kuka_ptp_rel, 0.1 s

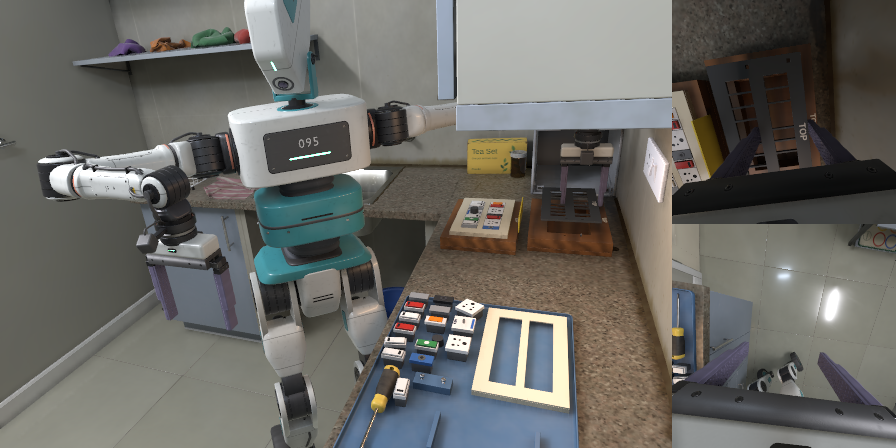R joints 107 63 -102 111 98 -90 -95, 420 -301 177, 0 0 -100, -61 -79 0, 128. L joints 99 109 -101 58 89 -87 -89, 144 785 95, 0 0 -100, 61 79 0, 86. Torso joints 384. Base. Camera 1238 -209 666, -90 21 -39, 27 96 -11

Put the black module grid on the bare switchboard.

L: PTP_REL {A1 0.26, A2 -0.09, A3 -2.19, A4 -0.27, A5 1.01, A6 1.67, A7 -0.15}
L: GRIP(75.8)
